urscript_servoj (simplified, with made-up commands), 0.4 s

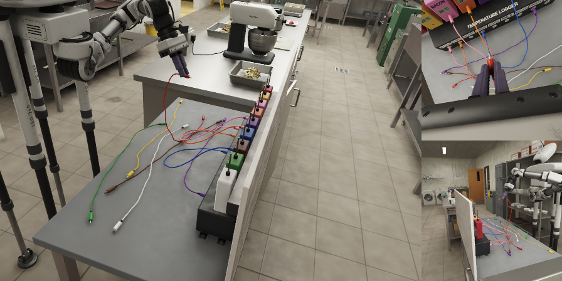R joints -90 109 57 130 73 78 -40, 627 66 324, 49 -8 -87, -18 -98 -1, 10. Torso joints 667. Base. Camera 1002 -885 717, -22 81 -55, 95 31 9
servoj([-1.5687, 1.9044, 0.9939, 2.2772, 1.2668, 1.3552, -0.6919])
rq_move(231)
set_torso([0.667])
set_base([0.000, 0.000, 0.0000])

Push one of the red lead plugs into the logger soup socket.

servoj([-1.5542, 1.8519, 1.2293, 2.2226, 1.4971, 1.2808, -0.7534])
rq_move(255)
